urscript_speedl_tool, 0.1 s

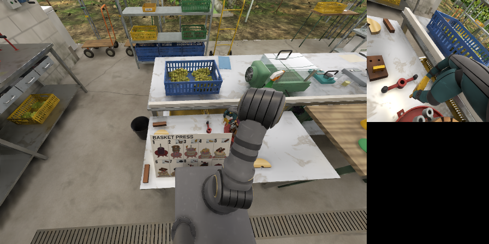R 266 594 438, -17 98 -11, -55 0 84, 19, tips 15 18 105, 12 61 105, 5 37 53. Base. Camera 807, 0 82 58, 100 0 0

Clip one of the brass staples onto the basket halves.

speedl(in_tool([-0.115, -0.020, -0.031, -0.22, 0.01, 1.07]), a=5)
rq_move(243)
set_thumb([0.000, 0.000, 0.000])
set_index([0.000, 0.000, 0.000])
set_middle([0.000, 0.000, 0.000])
set_base([0.000, 0.000, 0.00])
